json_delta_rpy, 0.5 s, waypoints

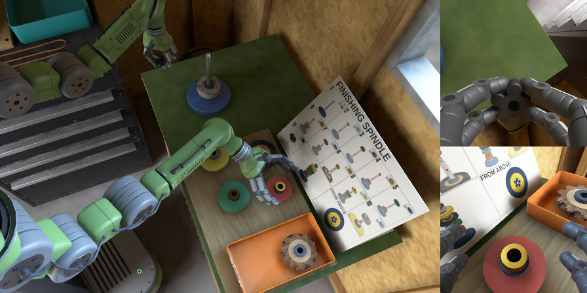R 663 -310 75, 35 -79 -50, -91 -41 0, 105, tips 18 -61 147, 18 60 147, -18 61 146, -18 -61 147. L 631 287 75, 0 0 -100, -57 82 0, 10, tips 18 13 146, 18 -13 146, -18 -22 147, -18 23 146. Base. Camera 283 -482 1073, 28 34 -90, 80 -60 2

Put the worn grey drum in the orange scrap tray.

{"right": {"position": {"x": -1.8, "y": 28.8, "z": 48.8}, "rotation": {"roll": -0.2, "pitch": -0.1, "yaw": 3.5}, "thumb": {"thumb_x": 0.0, "thumb_y": 0.1, "thumb_z": 0.5}, "index": {"index_x": 0.0, "index_y": 0.0, "index_z": 0.1}, "middle": {"middle_x": 0.0, "middle_y": 0.2, "middle_z": 0.6}, "ring": {"ring_x": 0.0, "ring_y": -0.1, "ring_z": -0.1}}, "left": {"position": {"x": 0.0, "y": -0.1, "z": 0.2}, "grip": 0.00, "thumb": {"thumb_x": -0.3, "thumb_y": -11.1, "thumb_z": -5.0}, "index": {"index_x": 1.0, "index_y": 12.8, "index_z": -5.6}, "middle": {"middle_x": 1.0, "middle_y": 30.0, "middle_z": -14.0}, "ring": {"ring_x": 1.0, "ring_y": -26.0, "ring_z": -10.0}}, "base": {"forward": 0.1, "left": 0.0, "turn_left": 0.0}}
